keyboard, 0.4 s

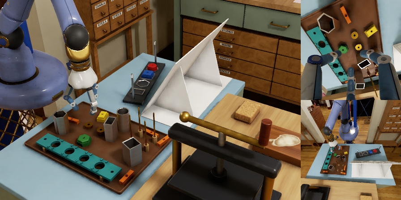R -235 727 1046, 0 100 1, 100 0 9, 54, tips 0 -35 146, 30 17 147, -31 18 146. Base. Camera 1660, -2 56 83, 100 3 0

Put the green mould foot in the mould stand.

> a16 f60 s31 x1
